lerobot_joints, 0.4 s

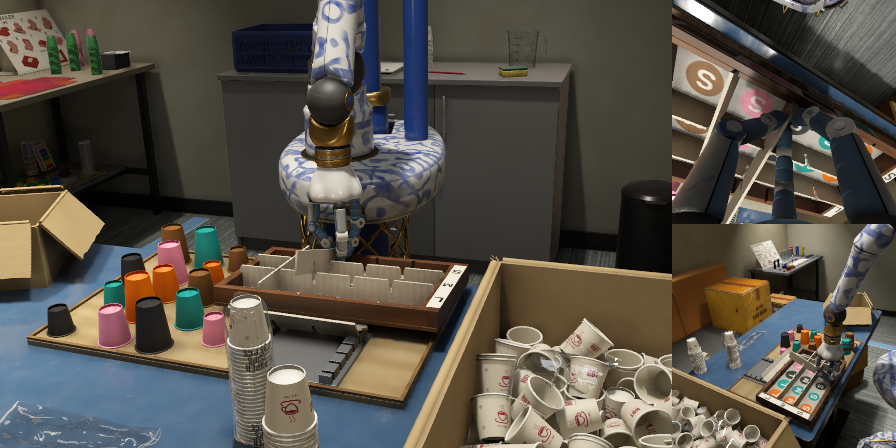R joints -22 25 -18 136 26 19 -96, 388 40 60, 5 2 -100, 21 98 3, 8, tips 0 -7 146, 11 9 147, -12 8 147. Torso joints 501. Base. Camera 1575 227 546, -93 -15 -34, -14 99 -4
{"j1.pos": -22.3, "j2.pos": 25.4, "j3.pos": -17.5, "j4.pos": 135.7, "j5.pos": 26.1, "j6.pos": 18.5, "j7.pos": -96.0, "grip.pos": 6, "thumb_x.pos": 0.0, "thumb_y.pos": -7.4, "thumb_z.pos": 145.9, "index_x.pos": 11.2, "index_y.pos": 8.5, "index_z.pos": 147.1, "middle_x.pos": -12.4, "middle_y.pos": 7.6, "middle_z.pos": 147.1, "t1.pos": 500.6, "forward.pos": 0.0, "left.pos": 0.0, "turn_left.pos": 0.0}

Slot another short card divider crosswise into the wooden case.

{"j1.pos": -21.8, "j2.pos": 27.3, "j3.pos": -19.0, "j4.pos": 130.2, "j5.pos": 23.7, "j6.pos": 29.0, "j7.pos": -94.8, "grip.pos": 0, "thumb_x.pos": 0.0, "thumb_y.pos": -2.3, "thumb_z.pos": 142.9, "index_x.pos": 10.4, "index_y.pos": 6.4, "index_z.pos": 145.9, "middle_x.pos": -14.1, "middle_y.pos": 2.6, "middle_z.pos": 147.3, "t1.pos": 500.7, "forward.pos": 0.0, "left.pos": -0.1, "turn_left.pos": 0.0}
